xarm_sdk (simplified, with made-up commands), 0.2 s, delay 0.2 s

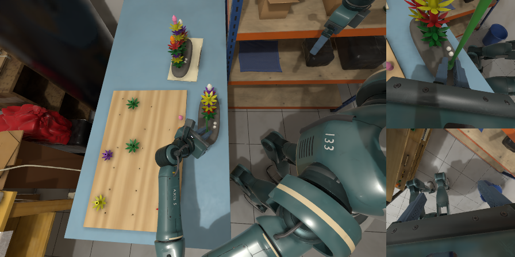R 307 -282 200, 0 0 -100, 0 -100 0, 110. L 387 197 62, 5 -76 -64, -100 -7 1, 13. Base. Camera 234 335 681, 30 -17 -94, -68 -73 -9
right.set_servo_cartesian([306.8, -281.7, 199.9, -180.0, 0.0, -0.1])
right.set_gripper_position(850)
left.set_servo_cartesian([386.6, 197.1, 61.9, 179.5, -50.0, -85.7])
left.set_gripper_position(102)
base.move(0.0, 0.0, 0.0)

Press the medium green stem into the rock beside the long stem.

right.set_servo_cartesian([306.8, -281.6, 199.9, -180.0, 0.0, -0.1])
left.set_servo_cartesian([387.2, 192.1, 54.8, 179.6, -50.0, -85.7])
left.set_gripper_position(2)
base.move(-0.2, 0.1, 0.0)
